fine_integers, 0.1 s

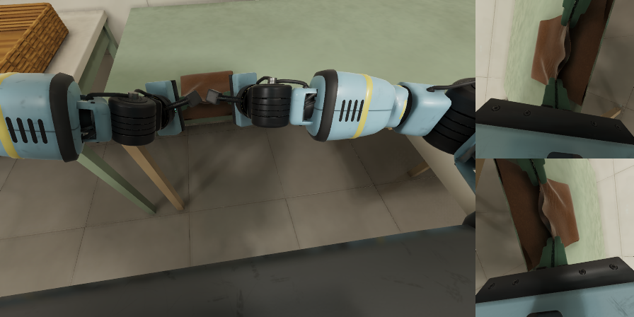R 636 -44 819, 79 30 -54, 56 0 83, 2. L 633 73 819, 79 -29 -54, -57 -1 -82, 2. Base. Head -8 58. Camera 216 -10 1178, 52 -7 -85, -14 -99 0
63649,-4377,81938,15568,18360,11574,220,63345,7257,81883,-15840,18249,-11533,215,0,0,0,-1403,10138

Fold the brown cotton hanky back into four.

63141,-4406,81739,15576,18373,11553,0,62643,7255,81592,-15905,18304,-11473,153,-3,-6,0,-1386,10124
